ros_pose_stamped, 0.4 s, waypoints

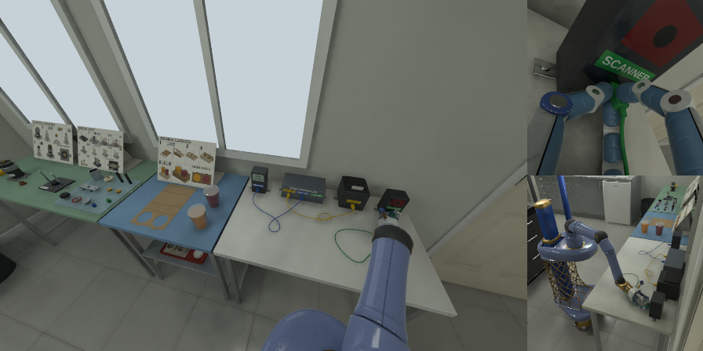R 761 -376 40, 87 -47 -14, -45 -88 16, 6, tips 0 -11 147, 10 4 143, -11 2 143. Base. Camera 22 169 780, 77 16 -62, 20 -98 0
pose: {position: {x: 0.7605, y: -0.3763, z: 0.0405}, orientation: {x: 0.744, y: -0.123, z: 0.622, w: 0.212}}
gripper: {position: 0.0057}
thumb: {thumb_x: 0.0000, thumb_y: -0.0112, thumb_z: 0.1474}
index: {index_x: 0.0097, index_y: 0.0042, index_z: 0.1433}
middle: {middle_x: -0.0106, middle_y: 0.0019, middle_z: 0.1433}
base: {forward: 0.0000, left: 0.0000, turn_left: 0.000}

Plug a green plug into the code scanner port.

pose: {position: {x: 0.7588, y: -0.3766, z: 0.0391}, orientation: {x: 0.745, y: -0.122, z: 0.621, w: 0.211}}
gripper: {position: 0.0000}
thumb: {thumb_x: 0.0000, thumb_y: -0.0007, thumb_z: 0.1433}
index: {index_x: -0.0080, index_y: -0.0035, index_z: 0.1324}
middle: {middle_x: 0.0090, middle_y: -0.0040, middle_z: 0.1318}
base: {forward: 0.0001, left: 0.0000, turn_left: 0.000}
